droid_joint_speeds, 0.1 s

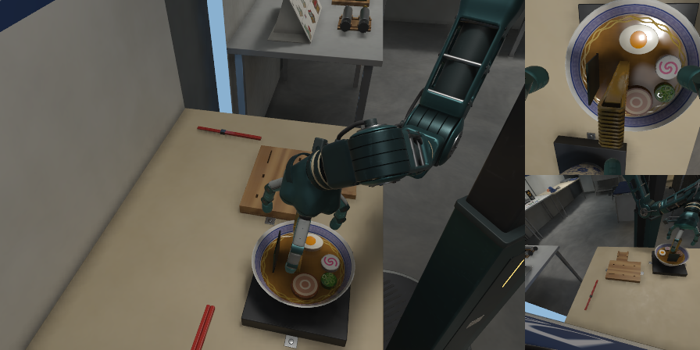R joints -115 22 101 -53 -111 -112, 2 411 205, 11 10 -99, -92 -37 -14, 125, tips 0 -70 153, 62 36 153, -61 35 153. Torso joints 829. Base. Camera -349 635 729, 66 -30 -69, -43 -90 -2

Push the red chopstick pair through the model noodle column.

[0.43, -0.19, 0.49, -0.01, 0.07, -0.34, 0.26, 0.000, 0.000, 0.000, -0.025, -0.014, -0.001, 0.028, -0.016, -0.001, 0.000, 0.000, 0.000, 0.00]
